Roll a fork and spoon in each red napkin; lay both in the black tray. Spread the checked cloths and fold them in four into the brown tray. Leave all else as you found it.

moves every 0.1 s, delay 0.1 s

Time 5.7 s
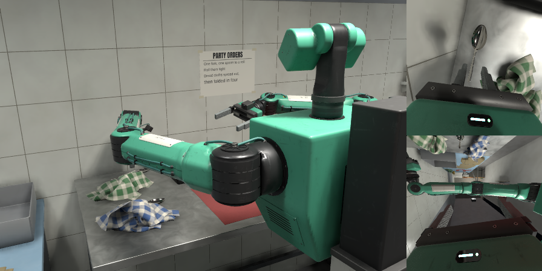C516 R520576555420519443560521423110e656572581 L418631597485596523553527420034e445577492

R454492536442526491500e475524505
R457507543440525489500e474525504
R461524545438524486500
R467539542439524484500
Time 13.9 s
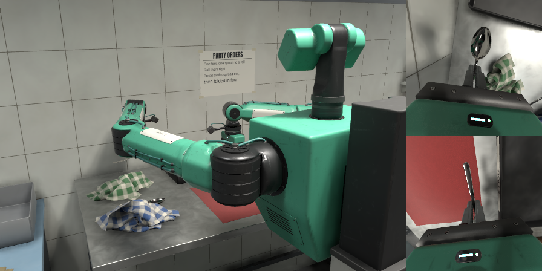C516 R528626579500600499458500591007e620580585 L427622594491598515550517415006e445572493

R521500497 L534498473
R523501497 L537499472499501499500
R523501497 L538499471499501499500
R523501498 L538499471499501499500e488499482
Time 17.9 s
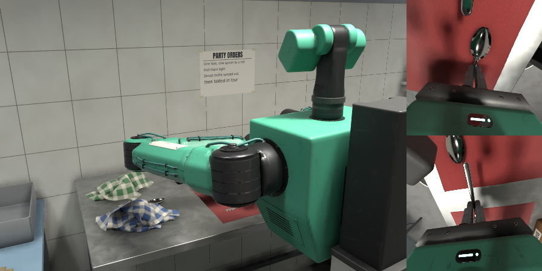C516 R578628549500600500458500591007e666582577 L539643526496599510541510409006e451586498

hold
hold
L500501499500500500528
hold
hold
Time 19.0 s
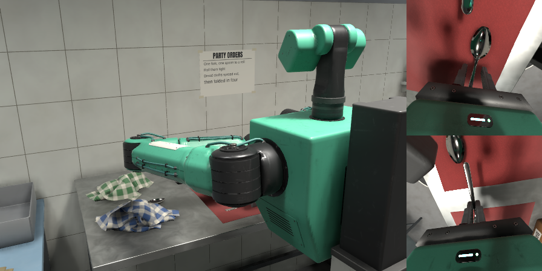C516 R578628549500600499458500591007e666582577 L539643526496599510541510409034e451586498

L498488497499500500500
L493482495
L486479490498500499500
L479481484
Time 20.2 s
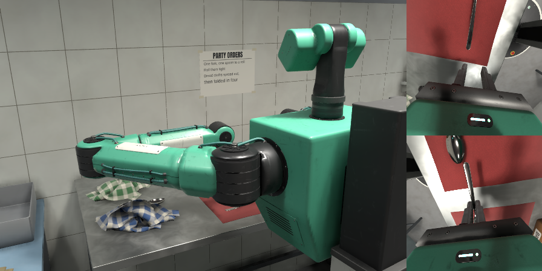C516 R578628549500600500458500591007e666582577 L511629507500600501541501409034e428578469

L495500495
hold
hold
R493501494
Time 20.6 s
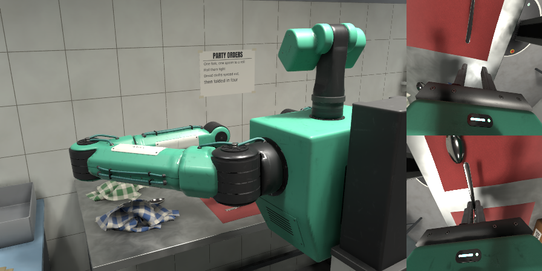C516 R578628549500600499458500591007e666582577 L509629505500600500541500409034e426577464

R484503489501501500500
R475504484
R469505480
R465506477 L500500499
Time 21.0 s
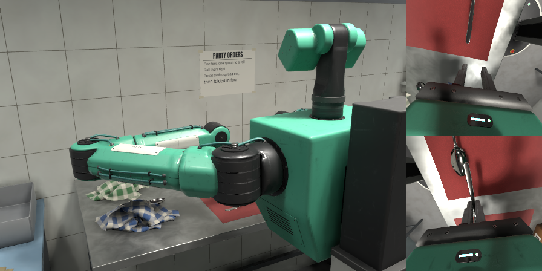C516 R570629544500600500459500591007e656583581 L509629505500600500541500409034e426577464

R465506477
R465505477
R465505477
R466507477
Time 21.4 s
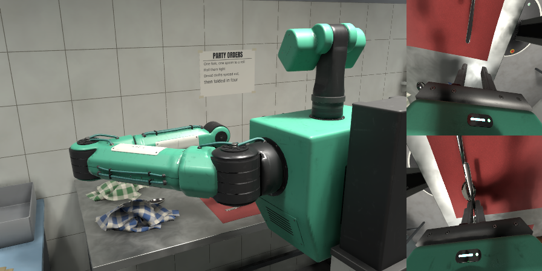C516 R556631536500600500459500591007e634586585 L509628505500600500541500409034e426577464

R467509478500501500500
R474510483
R484509488
R493506493
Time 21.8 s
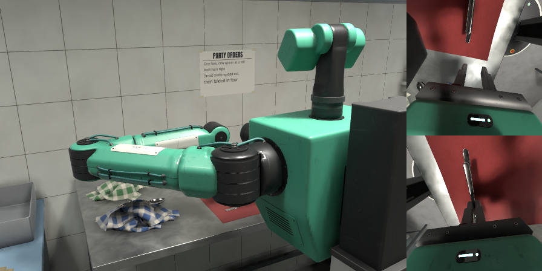C516 R541635527501600500460500592007e614589584 L509628505500600500541500409034e426577464

hold
hold
hold
R500503499
R500506499
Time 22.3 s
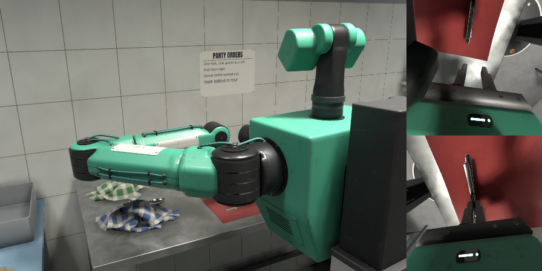C516 R540636526500600500460500592007e611590583 L509628505500600500541500409034e426577464

R500507499e500500500
R500507499
R500507499
R500507499
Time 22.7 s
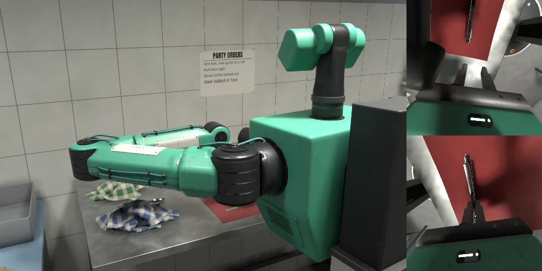C516 R539639526500600500460500592007e611591583 L509628505500600500541500409034e426577464

R500505499
hold
hold
R501500499
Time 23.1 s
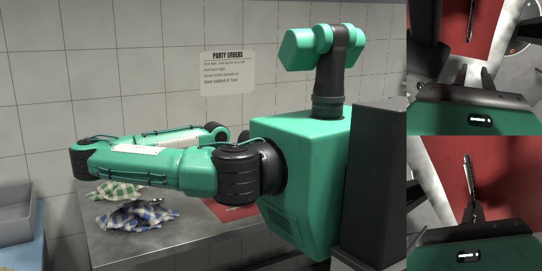C516 R539641526500600500460500591007e611592583 L509628505500600500541500409034e426577464

R501500499500500500521 L500501499500500500494
hold
hold
hold
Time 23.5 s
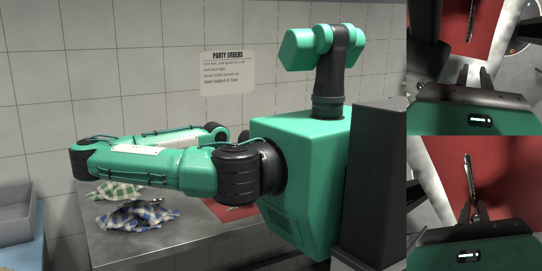C516 R539641526500600500460500591028e611592583 L509628505500600500541500409028e426577463

hold
hold
R501500499
R502493499
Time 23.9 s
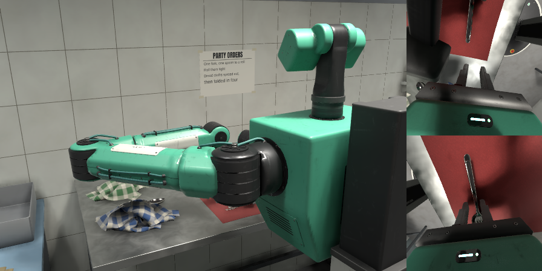C516 R539641526500600500460500591028e611592583 L509628505500600500541500409028e426577463

R504485500 L502501500
R511483499 L507502500
R520485498 L514504501
R528491498 L522506502
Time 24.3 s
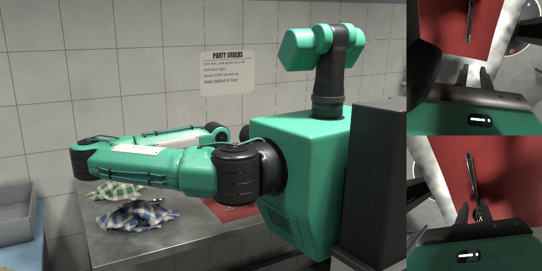C516 R542635525500600500460500591028e613589583 L510629505500600500541500409028e426578465

R534497498500499500500 L528507502
R537501498 L530508502
R536502497 L529508502
R531502497 L524507502
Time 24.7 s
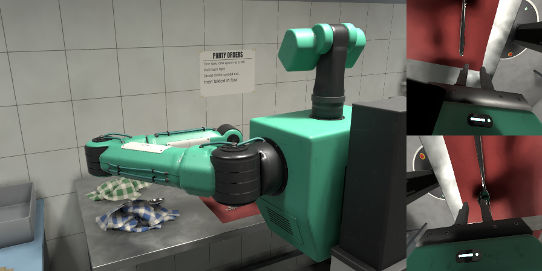C516 R555633525500600500459500591028e624588585 L520631506500600500541500409028e433580477

R522502498 L517505501
R511501499 L509503500
hold
hold
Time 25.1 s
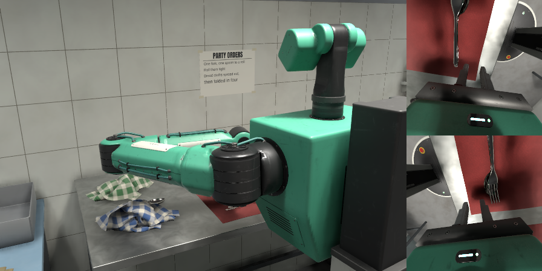C516 R565633524500600500459500591028e634588584 L528633507500600500541500409028e438582485

hold
hold
hold
R500501499e501497500 Le499497499
Re501496500
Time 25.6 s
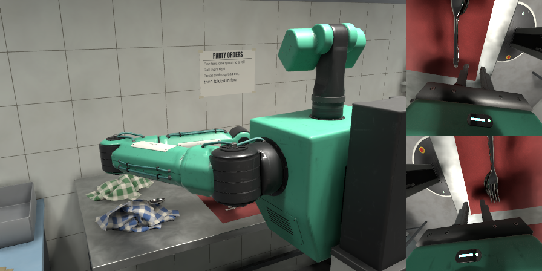C516 R565633524500600500459500591028e634588584 L528633507500600500541500409028e438582485

Re502497499 Le499496499
R501502499 L501502499
Re502495499 Le500495499
Re502494499 Le500494498
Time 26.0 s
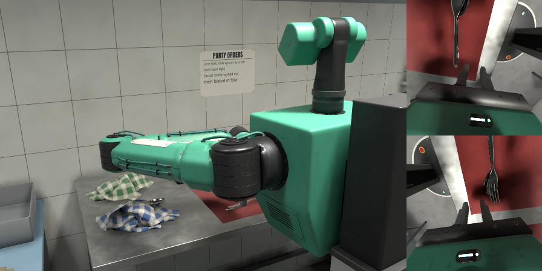C516 R565634524500600500459500591028e634587584 L528634507500600500541500409028e438580484

Re503493498 Le499493498
Re503494498 Le500494497
Re503493498 Le500493497
R500501499e503492497 Le500492497
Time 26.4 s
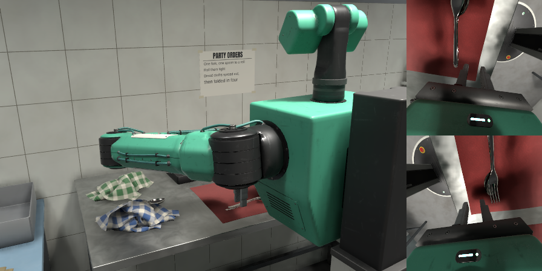C516 R565633524500600500459500591028e635584583 L528634507500600500541500409028e438577484

Re504492497 Le500492497
Re504491497 Le500491497
Re504490497 Le500491497
Re504489497 L501501499500500499500e501490497
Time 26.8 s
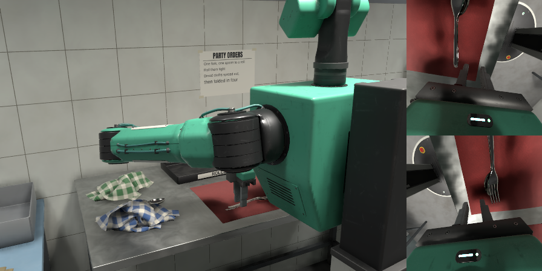C516 R565634524500600500459500591028e636581582 L528634507500600500541500409028e439574483

Re504489496 L501500500e501490497
Re504489496 Le501491497
Re503489496 Le502491497
R500500499e503489496 Le502490497
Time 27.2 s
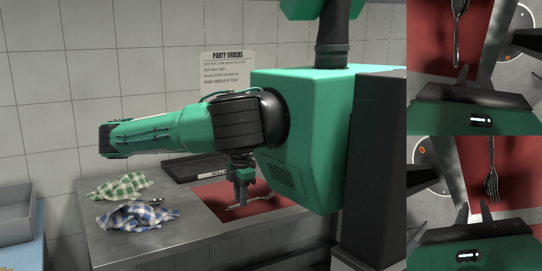C516 R565634524501600500459500591028e637576580 L528634507501600500541500409028e439570482

Re503489496 Le502490497
R500500499500500501500e503489496 L500500499e502490498
Re502490497 Le502491498
Re501490497 Le502491498
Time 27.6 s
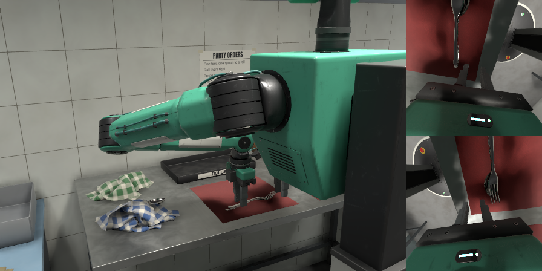C516 R565634524500600500459500591028e639571578 L528634507500600500541500409028e440566480

Re501490497 Le502491498
Re501491497 Le502492498
R500500499e501492497 L501500499e502494498
Re500493497 Le502494499
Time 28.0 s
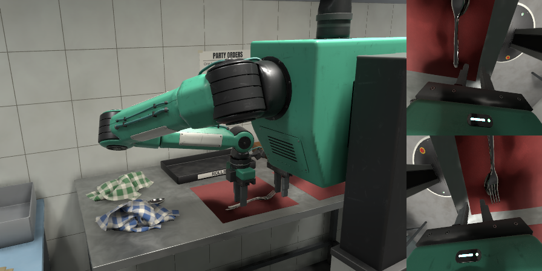C516 R565634524500600500458500591028e639567577 L528634507500600500541500409028e441562479

Re500494498 Le501495499
Re500496499 Le501496499
hold
hold
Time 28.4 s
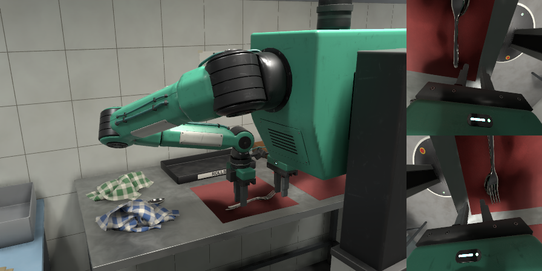C516 R565633524500600500459500591028e639565576 L528634507500600500541500409028e441560479

hold
hold
R500502499 L500502500
R500505499 L500505500
R500510499 L501509500
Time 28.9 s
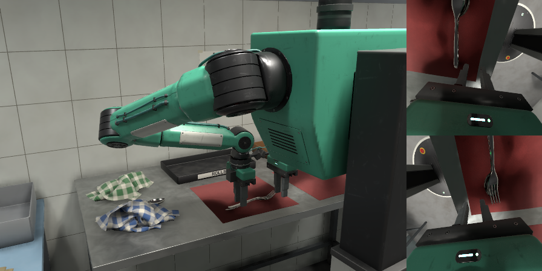C516 R565634524500600500459500591028e639565576 L528634507500600500541500409028e441560479

R501512499 L501512500
R501513499 L500513500500499500500
R500513500 L500513500
R500513500 L501513500
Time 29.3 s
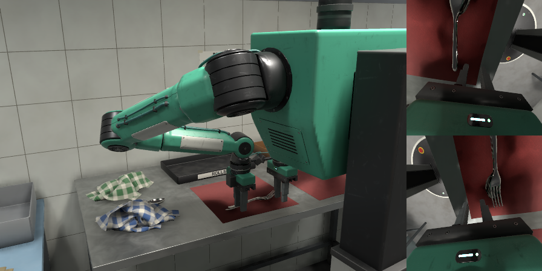C516 R565638524500600500459500591028e640567575 L528638507500600500542500409028e442562478

R500512499 L501512500
R500511499 L500510500
R500508499 L500507500
L500504500
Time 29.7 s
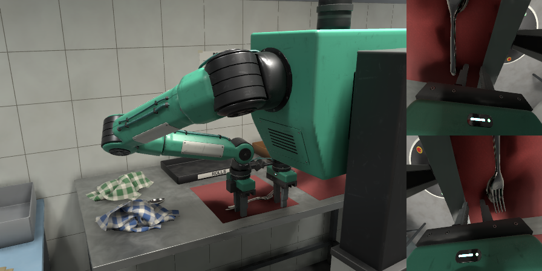C516 R565644524500600500458500591028e640569574 L528644508500600500542500409028e443565478

hold
hold
R501501500500500500497 L501501499500500501497
L501501499500500501496
R500501499500500500497 L500501499500500500497
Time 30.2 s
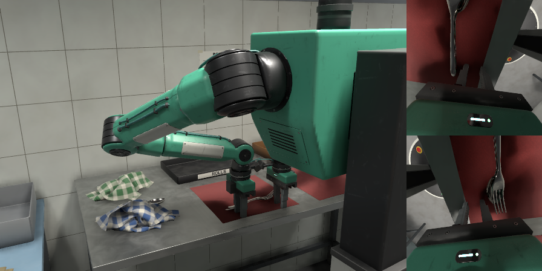C516 R565644524500600500458500591025e640570574 L528644508500600500542500409025e444566478

R500501499
R500501499500500500497 L500500499500500500497
hold
R501501499500500500497 L501500499500500500497
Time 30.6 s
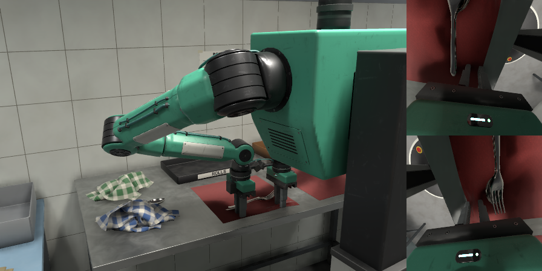C516 R565644524500600500458500591019e640570574 L528644508500600500542500409019e444566478

hold
R500501499500500500497 L500501499500500500497
hold
R500501499500500500497 L500501499500500500497
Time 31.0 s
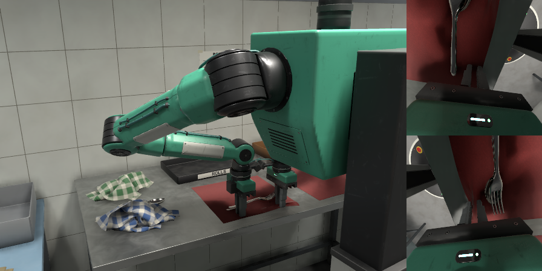C516 R565644524500600500458500591013e640570574 L528644508500600500542500409013e444566478

hold
R501501500500500500497 L501501499501500500497
hold
R500501499500500500497 L500500499500500500497
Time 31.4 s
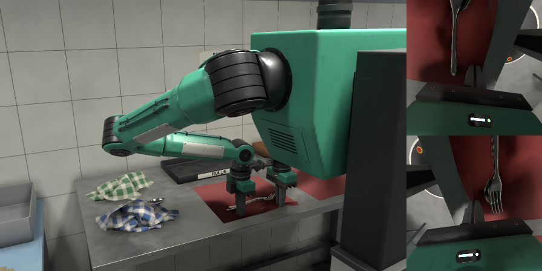C516 R565644524500600500458500591004e640570574 L528644508500600500542500409003e444566478

R500501499 L500500500
hold
hold
hold
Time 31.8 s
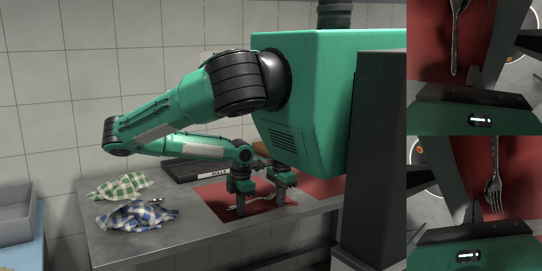C516 R565644524500600500458500591002e640570574 L528644508500600500542500409000e444566478

R500501499500500500508
hold
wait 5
L499497501
L498493503
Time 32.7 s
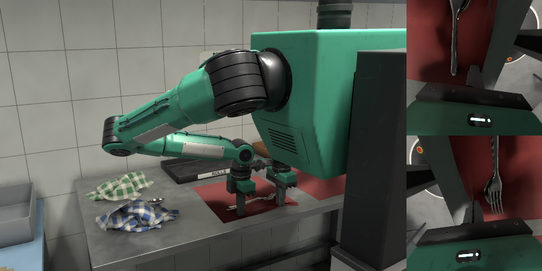C516 R565644524500600500458500591002e640570574 L528644508500600500542500409000e444566478

L498495503
hold
L500500500
hold
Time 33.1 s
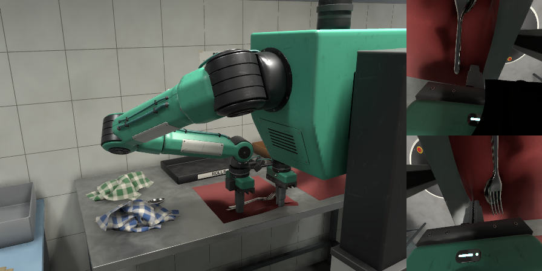C516 R565644524500600500458500591002e640570574 L528642509500600500542500409000e443564478

hold
hold
L501501499500500500536
hold
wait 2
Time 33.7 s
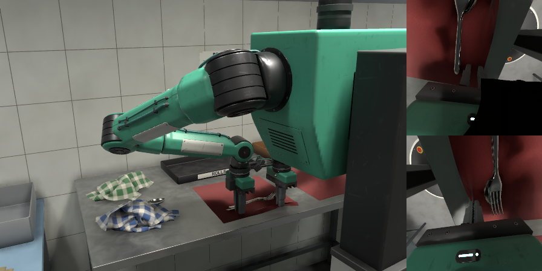C516 R565644524500600500458500591002e640570574 L528642509500600500542500409028e443564478

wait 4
L500502499
L500505500
L500506500
L500505499
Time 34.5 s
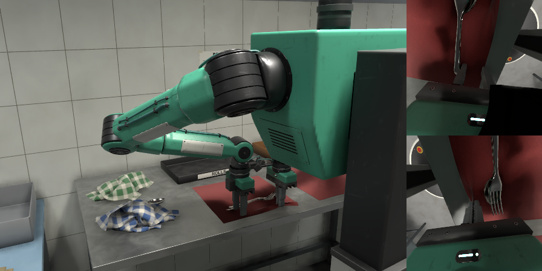C516 R565644524500600500458500591002e640570574 L528643509500600500542500409036e443565478

L500504499
hold
hold
hold
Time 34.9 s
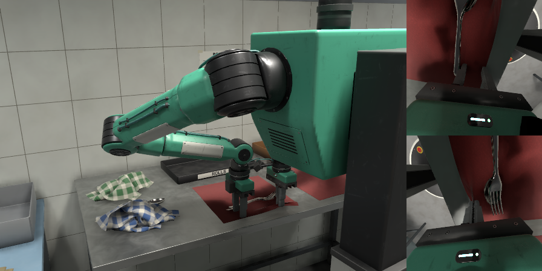C516 R565644524500600500458500591002e640570574 L528644509500600500542500409036e443565478

L501501499500500500497
hold
L500500499500500500497
hold
L500501499500500500497
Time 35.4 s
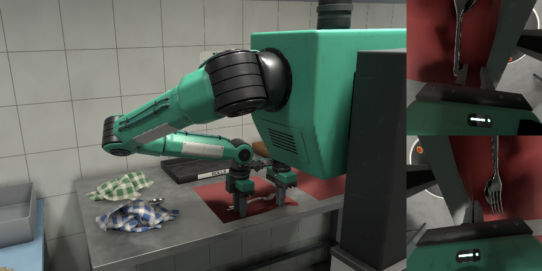C516 R565644524500600500458500591002e640570574 L528645509500600500542500409030e443565478

hold
L500501499500500500497
hold
L500500499501500500497
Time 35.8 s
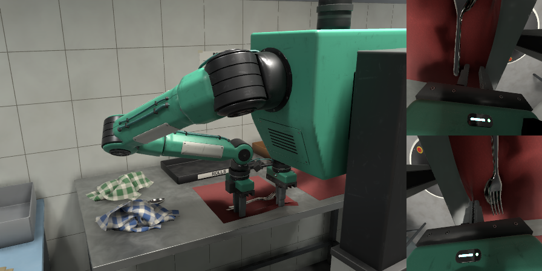C516 R565644524500600500458500591002e640570574 L528645509500600500542500409024e443565478

hold
L501501499500500500497
hold
L501501500500500500497
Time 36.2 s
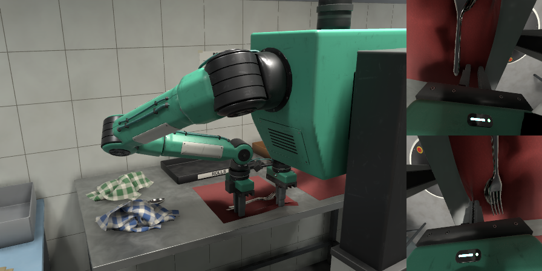C516 R565644524500600500458500591002e640570574 L527644509500600500542500409018e443565478

hold
L500500499500500500497
hold
L500501499500500500497
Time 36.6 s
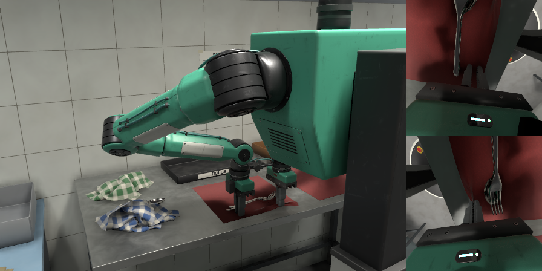C516 R565644524500600499458500591002e640570574 L528644509500600500542500409012e443565478

hold
L500501499500500501497
hold
L501500499500500500500
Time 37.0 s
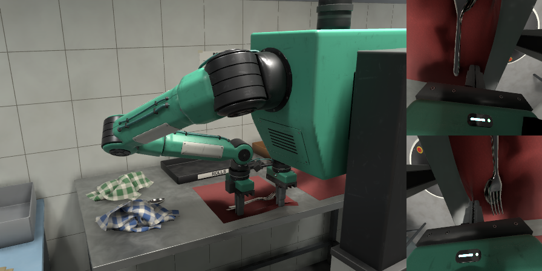C516 R565644524500600500458500591002e640570574 L528645509500600500542500409000e443565478

hold
hold
L500501500
hold
hold
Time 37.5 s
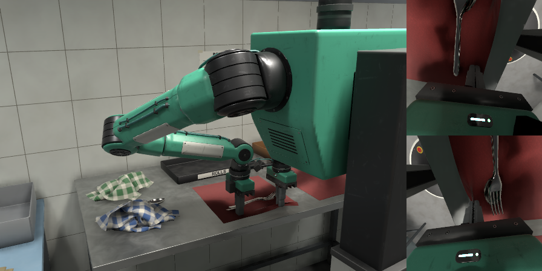C516 R565644524500600500458500591002e640570574 L528644509500600500542500409000e444565478

hold
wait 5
L500496499
L500493499
L500495499
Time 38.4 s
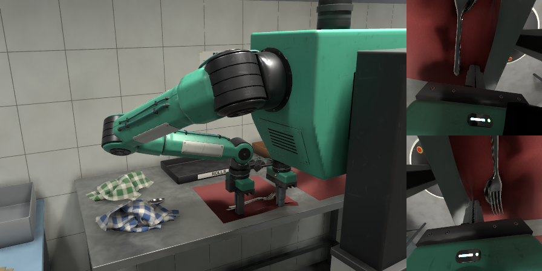C516 R565644524500600499458500591002e640570574 L528644509500600500542500409000e443565478

hold
L501500499
hold
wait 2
R500501499501500500505 L500492499500500500540e499492502
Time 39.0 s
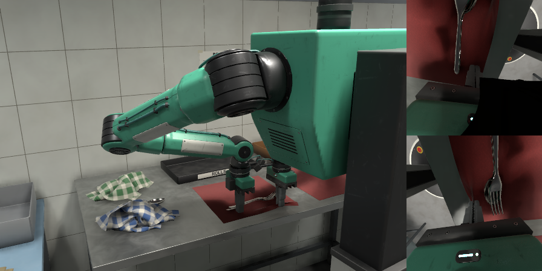C516 R565644524500600499458500591002e640570574 L528642509500600500542500409000e443564478

L500483499500500500540e497487503
R500498500 L500479499500500500532
R500494501 L500481498
R500489502 L500484499
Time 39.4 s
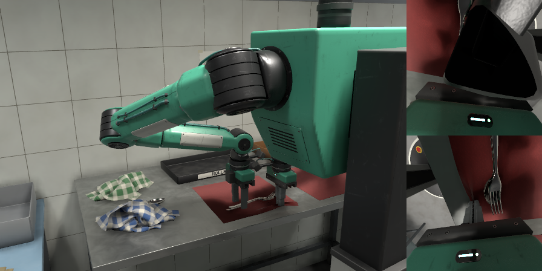C516 R565643524500600500458500591002e639569574 L528635509500600500542500409045e442560479

R499486503 L501488499
R498486505
R497488506 L500499499
R497490506
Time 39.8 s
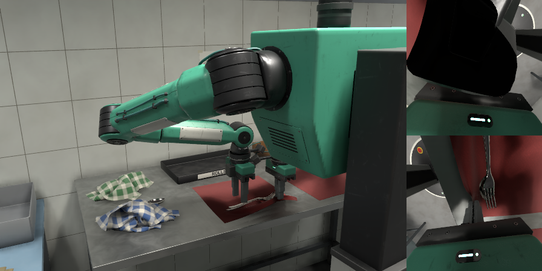C516 R564637526500600500458500591002e640566575 L528630509500600500542500409045e441558480

R498493504
R499497502
hold
hold
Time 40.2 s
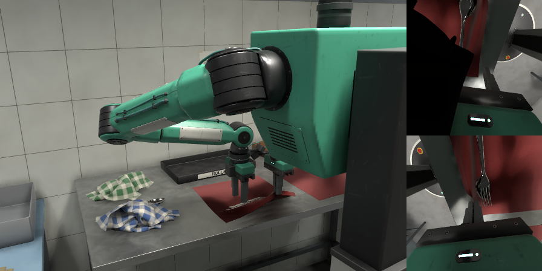C516 R563635528500600500458500591002e640564576 L528630509500600500542500409045e441558480

hold
L502502498504500502495
L503502496507500503500
L505503494511500505495
L506503494513500506500
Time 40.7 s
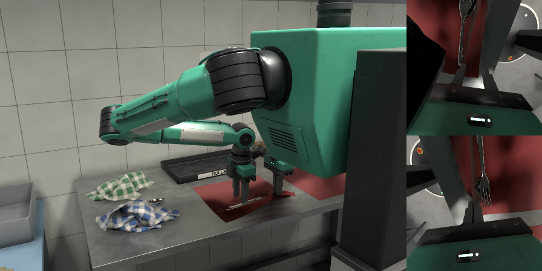C516 R563635528500600500458500591002e640564576 L528631508498600505542505409040e442559480

L507503493514500507495
L506503493515500507500
L506505495515500507500e514513508
L504507496515499507500e515514508
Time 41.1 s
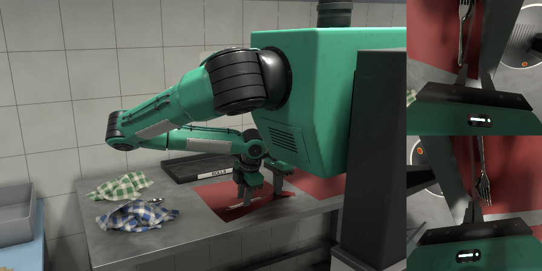C516 R563635528500600500458500591002e640564576 L531632506488596525540528413030e446564482

L503510499515499507500e515515507
L501513502514500506500
L498512506511500505500
L497510508508500504500
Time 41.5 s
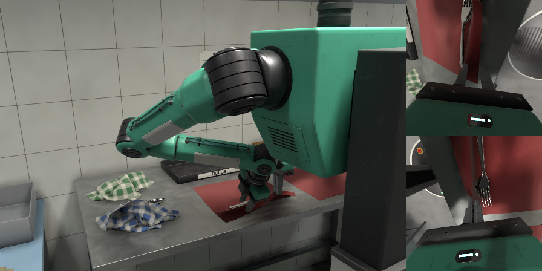C516 R563635528500600500458500591002e640564576 L532636506479586546537550422030e452570485

L496507509
L496504509
L497502505501500500500
hold
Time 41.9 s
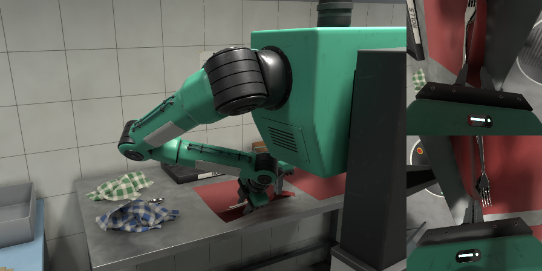C516 R563635528500600500458500591002e640564576 L530639509476582552535557426030e453571485

hold
hold
L503501497
R500500499499500500500 L505501495
